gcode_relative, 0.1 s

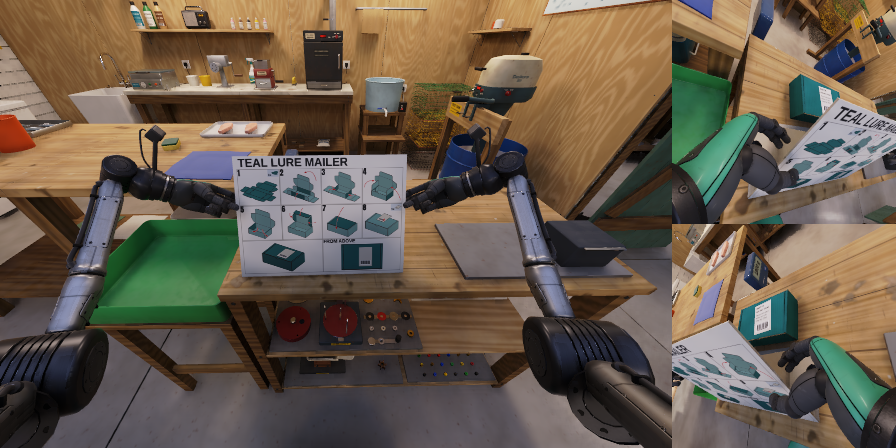R 609 -192 161, -22 90 -37, 86 1 -50, 42, tips 14 19 125, 24 75 125, 6 75 125, -10 40 66, -22 40 58. L 608 224 162, -21 -91 -37, -86 -1 51, 39, tips 15 -20 124, 24 -74 126, 6 -74 125, -10 -40 65, -22 -39 59. Base. Head -2 32. Camera 141 -3 476, 78 -3 -63, -3 -100 0

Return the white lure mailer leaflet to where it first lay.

T1 G91 G1 X-1.8 Y-15.4 Z2.3 A0.0 B0.0 C0.0 S46.4
T1 M100 (thumb) 0.9 1.9 0.5
T1 M100 (index) -0.2 -2.0 0.0
T1 M100 (middle) 0.0 -1.6 0.1
T2 G91 G1 X-1.8 Y14.7 Z2.3 A0.0 B0.0 C0.0 S44.4
T2 M100 (thumb) 0.0 -2.1 0.0
T2 M100 (index) -0.1 2.1 0.0
T2 M100 (middle) 0.2 2.2 0.0
